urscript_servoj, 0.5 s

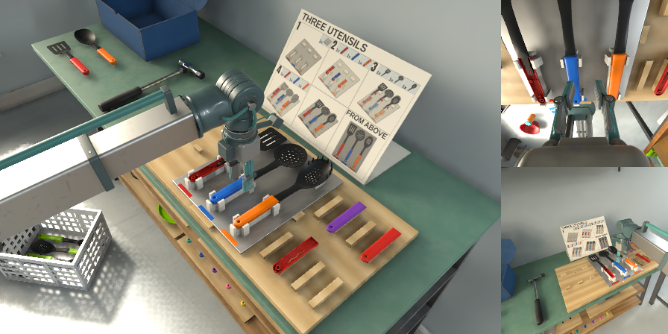R joints 7 96 167 149 0 -96 -8, 815 -100 101, 0 0 -100, 0 -100 0, 35. Torso joints 556. Base. Camera 433 -600 776, 44 54 -71, 77 -63 0
servoj([0.1301, 1.6770, 0.167, 0.149, 0.0007, -1.6769, -0.1313])
rq_move(163)
set_torso([0.556])
set_base([0.000, 0.000, 0.0000])

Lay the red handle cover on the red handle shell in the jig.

servoj([0.2655, 1.6760, 0.211, 0.193, 0.0006, -1.6768, -0.2669])
set_base([0.000, 0.000, -0.0001])
